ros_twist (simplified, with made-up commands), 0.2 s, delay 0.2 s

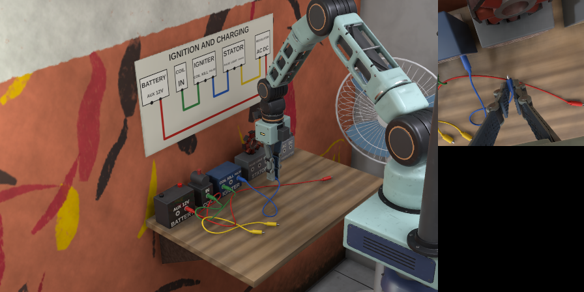R 551 -148 53, 0 0 -100, 1 -100 0, 10. Base. Camera -481 1093 986, 63 -62 -46, -72 -70 -5

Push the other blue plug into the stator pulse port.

twist: {linear: {x: 0.108, y: 0.000, z: 0.001}, angular: {x: 0.00, y: 0.00, z: 0.00}}
gripper: {position: 0.000}
cmd_vel: {linear: {x: 0.000, y: 0.000}, angular: {z: 0.00}}
